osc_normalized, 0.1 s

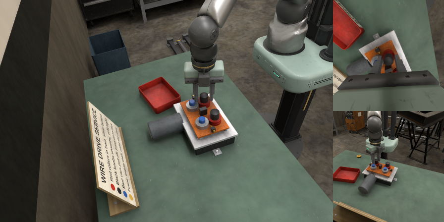R 500 225 103, 0 0 -100, -93 38 0, 35. Camera 727 765 648, -13 -69 -71, -95 30 -12

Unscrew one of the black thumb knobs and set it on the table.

[0.000, 0.000, 0.000, -0.002, 0.007, 0.000, 0.99]
